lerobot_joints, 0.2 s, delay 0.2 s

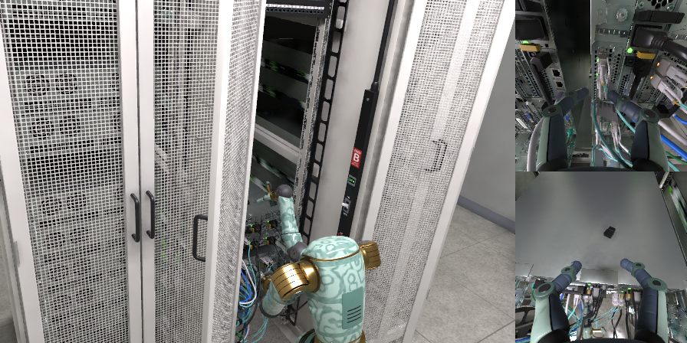R joints 80 -24 11 86 -18 -88 77, 652 -71 379, 80 11 -58, 14 -99 0, 40, tips 0 -26 97, 0 25 97. L joints 48 -7 -51 48 -85 -54 112, 592 -8 73, 99 16 -1, -1 0 -100, 18, tips 0 12 94, 0 -18 97. Torso joints 34. Camera -749 930 1283, 75 -52 -41, -53 -84 9
{"right_j1.pos": 79.9, "right_j2.pos": -23.7, "right_j3.pos": 11.0, "right_j4.pos": 86.4, "right_j5.pos": -18.1, "right_j6.pos": -88.3, "right_j7.pos": 76.6, "right_grip.pos": 48, "right_thumb_x.pos": 0.0, "right_thumb_y.pos": -26.1, "right_thumb_z.pos": 96.9, "right_index_x.pos": 0.0, "right_index_y.pos": 25.1, "right_index_z.pos": 96.6, "left_j1.pos": 48.3, "left_j2.pos": -6.6, "left_j3.pos": -50.7, "left_j4.pos": 48.0, "left_j5.pos": -84.9, "left_j6.pos": -54.0, "left_j7.pos": 112.4, "left_grip.pos": 22, "left_thumb_x.pos": 0.0, "left_thumb_y.pos": 11.8, "left_thumb_z.pos": 94.0, "left_index_x.pos": 0.0, "left_index_y.pos": -17.6, "left_index_z.pos": 96.7, "t1.pos": 34.2}

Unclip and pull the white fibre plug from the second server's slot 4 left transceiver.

{"right_j1.pos": 79.8, "right_j2.pos": -23.8, "right_j3.pos": 11.0, "right_j4.pos": 86.0, "right_j5.pos": -18.1, "right_j6.pos": -88.0, "right_j7.pos": 76.7, "right_grip.pos": 48, "right_thumb_x.pos": 0.0, "right_thumb_y.pos": -26.1, "right_thumb_z.pos": 96.9, "right_index_x.pos": 0.0, "right_index_y.pos": 25.1, "right_index_z.pos": 96.7, "left_j1.pos": 54.8, "left_j2.pos": -9.4, "left_j3.pos": -51.2, "left_j4.pos": 35.2, "left_j5.pos": -86.3, "left_j6.pos": -52.4, "left_j7.pos": 120.1, "left_grip.pos": 35, "left_thumb_x.pos": 0.0, "left_thumb_y.pos": 22.9, "left_thumb_z.pos": 98.2, "left_index_x.pos": 0.0, "left_index_y.pos": -17.9, "left_index_z.pos": 96.7, "t1.pos": 34.3}
